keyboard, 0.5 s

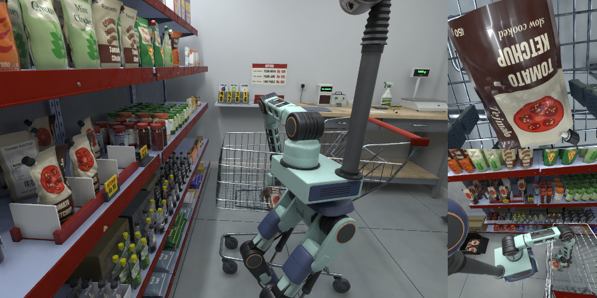R 319 783 1333, 1 100 -7, 100 0 7, 138. Base. Camera 1317, 1 32 95, 100 -2 0

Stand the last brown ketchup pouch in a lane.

> a1 r6 x40
